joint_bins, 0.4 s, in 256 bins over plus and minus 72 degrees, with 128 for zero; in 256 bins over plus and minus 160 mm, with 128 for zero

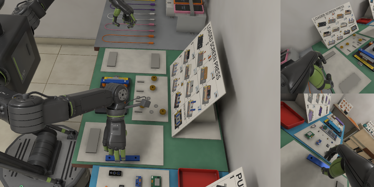R joints 116 36 -128 92 -95 95 -44, 513 -314 47, 0 0 -100, 5 -100 0, 29, tips 15 25 125, 24 69 125, 6 69 125, -10 40 66, -21 39 60. L joints 114 77 -99 107 102 -62 25, 467 301 153, -6 -32 -95, -98 19 0, 22, tips 16 -21 106, 17 -73 107, 6 -43 74, -10 -40 66, -21 -39 60. Torso joints 297. Base. Camera 607 -860 934, -3 69 -73, 100 6 1

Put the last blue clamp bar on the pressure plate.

125 127 128 126 127 126 129 77 128 128 128 128 128 128 128 128 128 128 128 128 128 128 128 128 128 128 128 128 128 128 60 128 128 128 128 128 128 128 128 128 128 128 128 128 128 128 128 128 128 128
